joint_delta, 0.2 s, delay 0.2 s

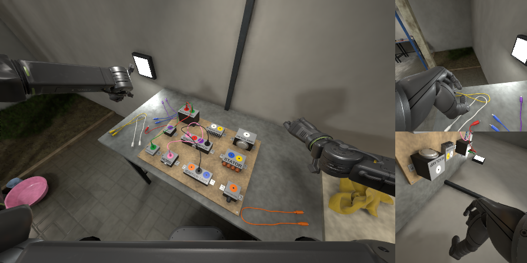R joints 37 97 -63 135 -12 -44 28, 473 -400 236, 67 -64 -38, 69 72 0, 32, tips 12 9 91, 13 70 92, 6 37 62, -8 34 55, -17 33 50. L joints 119 40 -136 92 -119 67 -30, 648 327 258, 51 -10 -85, -20 -98 0, 7, tips 14 -26 91, 15 -53 92, 5 -37 62, -8 -34 56, -18 -33 50. Torso joints 821. Base. Head 0 50. Camera 130 -1 621, 64 0 -77, 0 -100 0

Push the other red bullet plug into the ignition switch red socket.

Rt500500500i500500500m500500500l500500500 L387510550480414498542501t500501500i500500500m500500500l500500500 E499500
